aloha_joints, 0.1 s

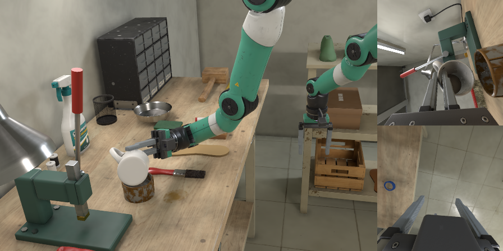R joints -34 43 12 0 -55 34, 335 25 824, 0 0 -100, 0 -100 0, 80. L joints 60 10 48 78 95 19, -68 554 1038, -83 51 22, -29 -6 -95, 11. Torso joints 434. Base. Camera -978 226 1558, 89 16 -43, 15 -99 -7
[1.046, 0.172, 0.843, 1.367, 1.666, 0.338, 0.13, -0.591, 0.744, 0.215, 0.000, -0.958, 0.591, 1.00, 0.434, 0.000, 0.000, 0.000]

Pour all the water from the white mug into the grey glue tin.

[1.047, 0.174, 0.839, 1.363, 1.667, 0.339, 0.00, -0.591, 0.730, 0.246, 0.000, -0.976, 0.591, 1.00, 0.434, 0.000, 0.000, 0.000]
